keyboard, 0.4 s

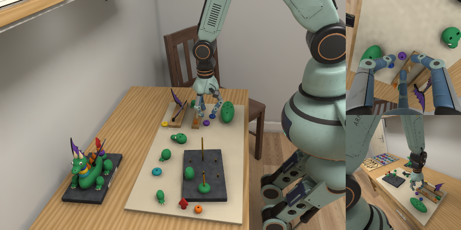R 82 596 947, 0 100 -1, -98 1 21, 39, tips 0 -28 147, 24 14 146, -24 13 147. Base. Camera 684, -4 54 84, 100 8 0

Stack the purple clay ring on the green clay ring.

> d2 f29 w7 x1
